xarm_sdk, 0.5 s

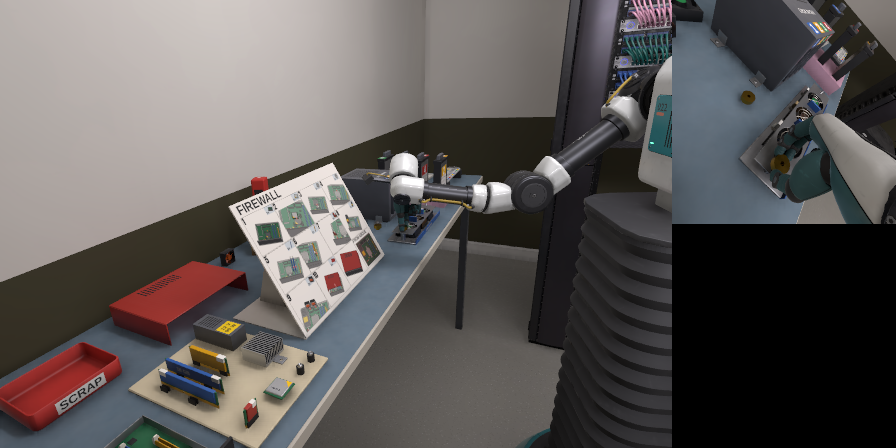R 573 -282 53, 0 0 -100, -10 -100 0, 18, tips 16 32 124, 23 64 125, 6 66 125, -10 40 62, -21 40 56. Base. Camera 563 857 479, 18 -92 -34, -98 -16 -6
arm.set_servo_cartesian([573.3, -282.2, 52.6, -179.8, 0.1, -5.6])
arm.set_gripper_position(159)
arm.move_thumb(16.0, 31.7, 123.6)
arm.move_index(23.4, 63.7, 124.8)
arm.move_middle(6.1, 65.6, 124.7)
arm.move_ring(-9.5, 40.3, 61.6)
arm.move_little(-20.9, 39.7, 55.8)
base.move(0.0, 0.0, 0.0)

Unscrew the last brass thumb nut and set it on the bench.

arm.set_servo_cartesian([571.2, -283.4, 54.0, -180.0, 0.0, 60.5])
arm.set_gripper_position(27)
arm.move_thumb(15.8, 51.6, 116.7)
arm.move_index(21.8, 53.8, 121.9)
arm.move_middle(6.2, 56.1, 120.7)
arm.move_ring(-10.4, 41.2, 57.3)
arm.move_little(-21.1, 41.0, 51.8)
